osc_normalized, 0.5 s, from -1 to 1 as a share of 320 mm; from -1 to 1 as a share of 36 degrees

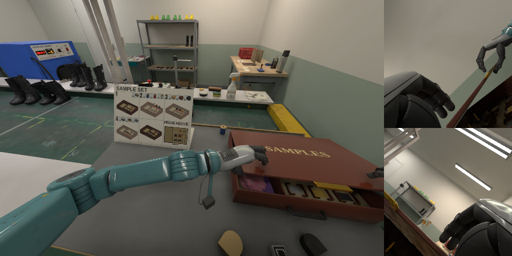R 342 -490 170, 76 13 -64, 63 12 77, 23, tips 15 28 124, 21 67 125, 4 67 125. L 401 -189 162, 19 -70 -69, -18 66 -73, 41, tips 15 -18 124, 21 -74 125, 4 -74 125. Base. Head 0 37. Camera 161 0 490, 80 0 -60, 0 -100 0

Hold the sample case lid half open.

[0.000, 0.000, 0.000, 0.000, 0.000, 0.000, 0.50, 0.001, -0.005, 0.002, 0.000, 0.000, 0.000, 0.000, 0.000, 0.000, -0.002, 0.000, 0.012, 0.000, 0.000, 0.000, 0.38, 0.000, -0.005, 0.002, 0.002, 0.005, 0.001, 0.001, 0.000, 0.001, 0.000, 0.000, 0.000, 0.000, 0.000]
